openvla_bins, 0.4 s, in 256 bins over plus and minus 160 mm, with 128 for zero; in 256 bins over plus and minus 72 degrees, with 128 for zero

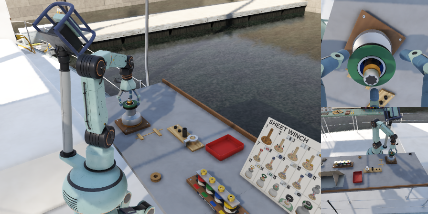R -182 -34 1684, 6 87 50, 86 -29 41, 98, tips 0 -57 147, 50 28 147, -50 28 146. Base. Camera 941, -5 -87 -49

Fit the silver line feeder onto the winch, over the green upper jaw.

170 129 94 128 112 121 154 128 130 128 124 126 128 131 126 128 128 128 128
